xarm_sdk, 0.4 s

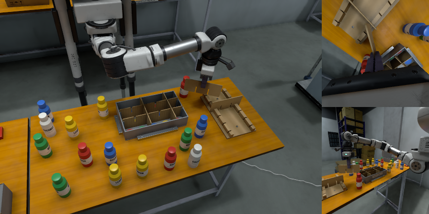R 618 350 152, 0 1 -100, 84 -55 0, 2. Base. Camera 1255 -124 824, -62 28 -73, 34 94 6
arm.set_servo_cartesian([618.1, 349.9, 152.4, -180.0, -0.4, 56.6])
arm.set_gripper_position(16)
base.move(0.0, 0.0, 0.0)

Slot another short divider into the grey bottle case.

arm.set_servo_cartesian([616.3, 283.9, 152.3, -180.0, 0.2, 38.6])
arm.set_gripper_position(1)
